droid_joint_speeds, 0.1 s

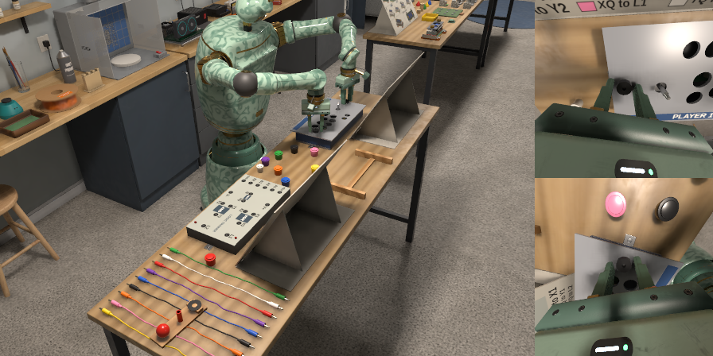R joints 116 32 -106 99 -110 95 -84, 534 -140 74, 1 0 -100, -86 -50 -1, 34. L joints 115 36 -104 101 126 -96 78, 527 159 73, -1 -1 -100, -25 -97 1, 34. Torso joints 208. Base. Camera 1375 -1691 1035, -48 68 -56, 83 55 -5

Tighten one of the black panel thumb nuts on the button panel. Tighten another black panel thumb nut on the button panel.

[0.13, -0.04, -0.16, 0.00, 0.16, -0.15, -2.15, 0.69, 0.29, -0.09, -0.40, -0.02, 0.10, 0.33, 2.01, 0.69, 0.000, 0.000, 0.000, 0.00]
